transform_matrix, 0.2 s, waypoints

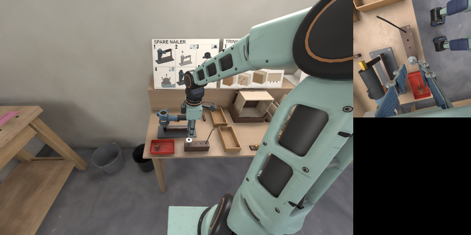R 414 73 979, -1 -1 -100, -100 -4 1, 34. Base. Camera 2 136 1472, 72 1 -70, 2 -100 0
matrix: 0.040 -0.999 -0.014 0.414 -0.999 -0.039 -0.007 0.073 0.007 0.015 -1.000 0.979; gripper: 0.034
base: 0.000 0.000 0.000

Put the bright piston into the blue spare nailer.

matrix: 0.040 -0.999 -0.014 0.413 -0.999 -0.040 -0.006 0.074 0.006 0.015 -1.000 0.963; gripper: 0.026
